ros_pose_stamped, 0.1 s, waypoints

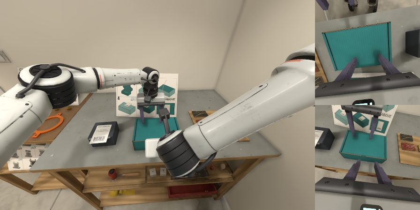R 423 22 128, 60 12 -79, 20 -98 0, 54. L 582 101 93, 0 0 -100, -20 98 0, 83. Base. Head 8 36. Camera 155 12 514, 80 11 -58, 13 -99 0
right_pose: {position: {x: 0.4231, y: 0.0218, z: 0.1277}, orientation: {x: -0.941, y: -0.097, z: -0.322, w: 0.031}}
right_gripper: {position: 0.0540}
left_pose: {position: {x: 0.5820, y: 0.1011, z: 0.0927}, orientation: {x: -0.100, y: 0.995, z: 0.000, w: 0.001}}
left_gripper: {position: 0.0834}
base: {forward: 0.0000, left: 0.0000, turn_left: 0.000}
head: {pan: 0.135, tilt: 0.625}

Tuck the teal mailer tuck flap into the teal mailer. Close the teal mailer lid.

right_pose: {position: {x: 0.4251, y: 0.0217, z: 0.1272}, orientation: {x: -0.942, y: -0.096, z: -0.321, w: 0.031}}
left_pose: {position: {x: 0.5831, y: 0.1013, z: 0.0880}, orientation: {x: -0.099, y: 0.995, z: 0.002, w: 0.001}}
left_gripper: {position: 0.0835}
head: {pan: 0.125, tilt: 0.627}
